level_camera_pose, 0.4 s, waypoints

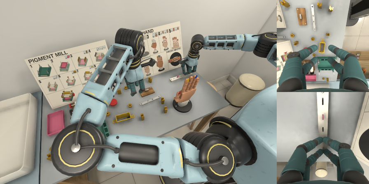R 309 640 667, 0 100 0, -39 0 92, 0, tips 18 -6 131, 19 7 131, -19 9 131, -19 -6 131. L -31 439 365, 1 100 0, 38 0 -92, 25, tips 18 21 131, 19 -21 131, -19 -21 131, -19 21 131. Base. Camera 676, -3 79 62, 100 3 0
R577660417500600500461500592000t500500500i500500500m500500500r500500500 L492610341501600500538500408025t500500500i500500500m500500500r500500500 B500500500

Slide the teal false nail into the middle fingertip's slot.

R577658417t500502499i500495498m500496498r500504498
